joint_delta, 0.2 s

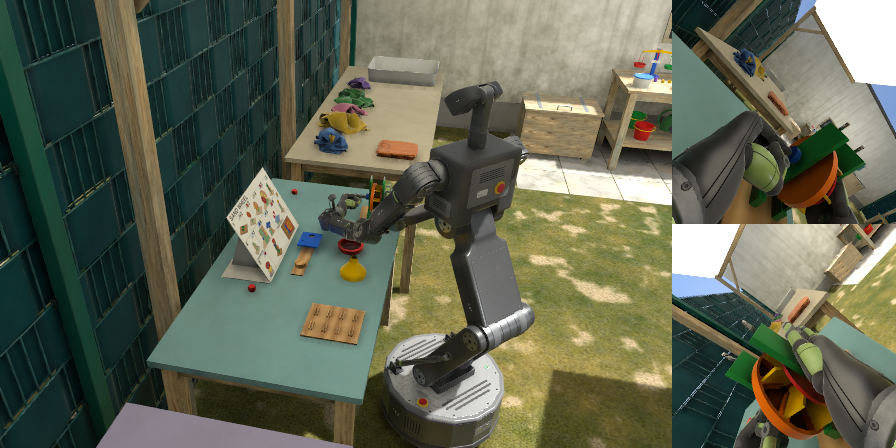R joints 33 -2 -84 71 123 94 13, 519 48 125, 95 32 3, 32 -95 -2, 30, tips 56 104 75, 27 144 96, 4 153 102, -18 145 97, -40 122 86. L joints 29 16 -17 48 -57 70 160, 525 86 111, -29 -96 4, -96 28 -6, 0, tips 21 -44 80, 17 -51 125, 6 -44 75, -10 -40 67, -22 -38 60. Torso joints 465. Base. Camera -1194 1392 1282, 71 -48 -52, -55 -84 2

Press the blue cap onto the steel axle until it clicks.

R503492503488499496505501t500500500i500499501m500501499r500500500l500500500 L493497497511498494502500t500500500i500500500m500500501r500500500l500500501 B500500500
